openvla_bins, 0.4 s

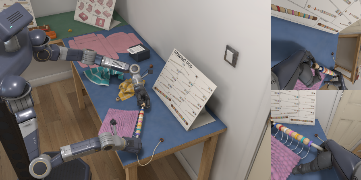R 0 290 1496, 10 38 92, 99 -9 -7, 36, tips 60 -13 115, 21 42 64, 5 33 87, -9 37 59, -15 24 69. L 42 93 1633, -15 69 -71, -56 -64 -52, 9, tips 18 -30 106, 18 -63 108, 6 -44 64, -10 -42 57, -21 -41 52. Base. Camera 1953, -2 -78 -63

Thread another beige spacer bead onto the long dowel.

128 128 128 128 128 128 95 128 128 128 128 128 128 128 128 128 128 128 128 128 128 128 128 126 127 129 128 128 0 128 128 128 128 128 128 128 128 128 128 128 128 128 128 128 128 128 128
